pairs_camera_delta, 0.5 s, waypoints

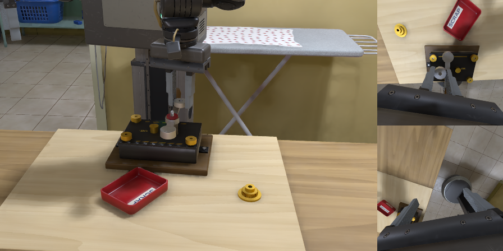R -420 -228 1008, 0 90 44, -48 -39 78, 110. L -17 -52 881, -1 89 46, -94 -16 30, 26. Base. Camera 1390, 1 -89 -45

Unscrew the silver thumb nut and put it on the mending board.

R: position x=+1 y=+1 z=-1 rotation rx=+0.1 ry=+0.0 rz=+0.0 | L: position x=+39 y=+103 z=-49 rotation rx=-0.2 ry=+28.3 rz=+14.2 grip=-26 | base forward=+0 left=+0 turn_left=+0.0
